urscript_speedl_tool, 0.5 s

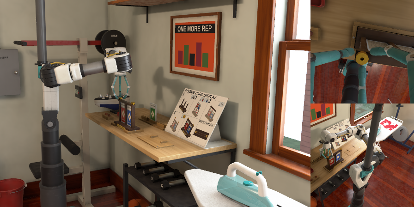R -228 402 2333, 0 100 0, 15 0 -99, 35, tips 0 -24 200, 21 12 200, -21 12 199. Base. Camera 590, 0 19 98, 100 -1 0

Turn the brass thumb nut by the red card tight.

speedl(in_tool([-0.001, -0.001, 0.000, 0.00, 0.01, 0.05]), a=5)
rq_move(245)
set_thumb([0.000, 0.022, -0.002])
set_index([-0.016, -0.009, -0.002])
set_middle([0.014, -0.008, -0.002])
set_base([0.000, 0.000, 0.000])
